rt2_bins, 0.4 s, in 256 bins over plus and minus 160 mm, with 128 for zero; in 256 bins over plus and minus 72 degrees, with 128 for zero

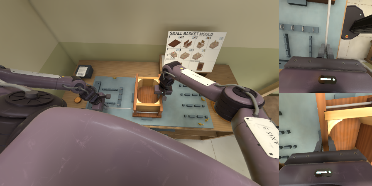R 499 39 141, -1 0 -100, -37 93 0, 18. L 266 352 134, 9 -20 -98, -93 -38 0, 6. Base. Head 25 60. Camera 116 31 823, 45 20 -87, 42 -91 0

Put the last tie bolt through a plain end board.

0 128 128 128 128 128 128 255 136 107 128 128 128 128 255 128 128 128 128 128
